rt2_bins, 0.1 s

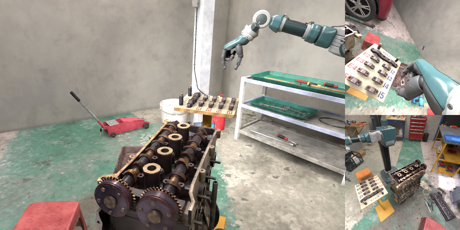R 443 -529 906, 0 0 -100, 100 -1 0, 18, tips 15 24 124, 15 70 126, 7 44 74, -10 40 66, -21 39 60. Base. Camera 340 568 1102, 30 -88 -37, -95 -32 1

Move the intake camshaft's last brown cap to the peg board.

1 128 128 128 128 128 128 207 128 128 128 128 128 128 128 128 128 128 128 128 128 128 128 128 128 128
